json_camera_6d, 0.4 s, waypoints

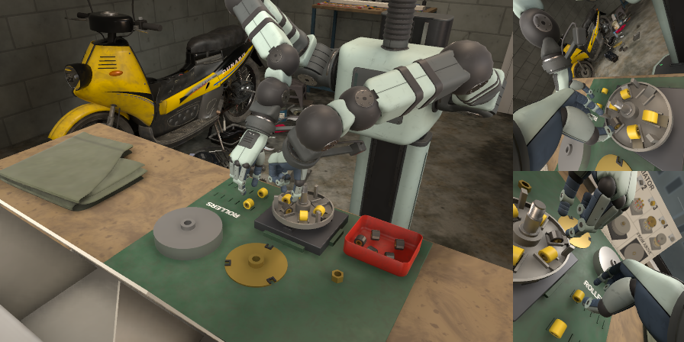R -16 32 870, -3 87 49, -58 39 -72, 16, tips 12 20 104, 13 59 105, 6 37 62, -8 34 55. L 62 41 786, 0 87 50, 44 45 -78, 14, tips 12 -21 104, 12 -58 105, 5 -36 62, -9 -34 55. Base. Camera 519, 1 -87 -49
{"right": {"position": [-0.016, 0.032, 0.870], "rotation": [0.816, 0.304, -0.491, -0.577, 0.387, -0.719], "gripper": 0.016, "thumb": [0.012, 0.020, 0.104], "index": [0.013, 0.059, 0.105], "middle": [0.006, 0.037, 0.062], "ring": [-0.008, 0.034, 0.055]}, "left": {"position": [0.062, 0.041, 0.786], "rotation": [0.899, -0.214, 0.382, 0.438, 0.449, -0.779], "gripper": 0.014, "thumb": [0.012, -0.021, 0.104], "index": [0.012, -0.058, 0.105], "middle": [0.005, -0.036, 0.062], "ring": [-0.009, -0.034, 0.055]}, "base": [0.000, 0.000, 0.000]}

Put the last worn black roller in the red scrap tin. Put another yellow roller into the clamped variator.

{"right": {"position": [-0.017, 0.049, 0.880], "rotation": [0.816, 0.304, -0.491, -0.577, 0.388, -0.719], "gripper": 0.015, "thumb": [0.012, 0.020, 0.104], "index": [0.013, 0.059, 0.105], "middle": [0.006, 0.037, 0.062], "ring": [-0.008, 0.033, 0.055]}, "left": {"position": [0.061, 0.054, 0.795], "rotation": [0.899, -0.215, 0.382, 0.438, 0.449, -0.779], "gripper": 0.013, "thumb": [0.013, -0.021, 0.104], "index": [0.012, -0.058, 0.105], "middle": [0.005, -0.036, 0.062], "ring": [-0.009, -0.034, 0.055]}, "base": [0.000, 0.000, 0.000]}
